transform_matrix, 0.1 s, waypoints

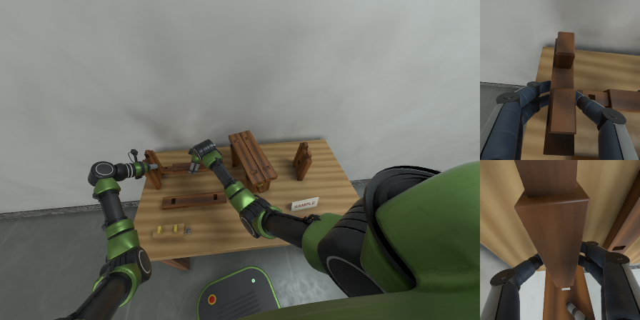R 701 28 849, 11 45 -89, -97 25 1, 32, tips 0 -24 144, 12 25 146, -12 25 146. L 737 221 904, 67 -15 -72, -23 -97 -2, 20, tips 0 19 144, 12 -18 145, -12 -17 145. Base. Camera 107 -25 1578, 59 -22 -78, -35 -94 0
right matrix: -0.222 -0.969 0.109 0.701 -0.858 0.247 0.449 0.028 -0.462 0.006 -0.887 0.849; gripper: 0.032; thumb: 0.000 -0.024 0.144; index: 0.012 0.025 0.146; middle: -0.012 0.025 0.146
left matrix: 0.700 -0.233 0.675 0.737 -0.180 -0.972 -0.150 0.221 0.691 -0.016 -0.722 0.904; gripper: 0.020; thumb: 0.000 0.019 0.144; index: 0.012 -0.018 0.145; middle: -0.012 -0.017 0.145
base: 0.000 0.000 0.000

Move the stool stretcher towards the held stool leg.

right matrix: -0.233 -0.966 0.114 0.706 -0.852 0.260 0.454 0.039 -0.468 0.008 -0.884 0.851; gripper: 0.017; thumb: 0.000 -0.001 0.136; index: 0.012 0.004 0.139; middle: -0.012 0.003 0.139
left matrix: 0.702 -0.218 0.678 0.737 -0.170 -0.976 -0.138 0.221 0.692 -0.018 -0.722 0.903; gripper: 0.005; thumb: 0.000 -0.001 0.136; index: 0.012 0.001 0.137; middle: -0.012 0.001 0.138
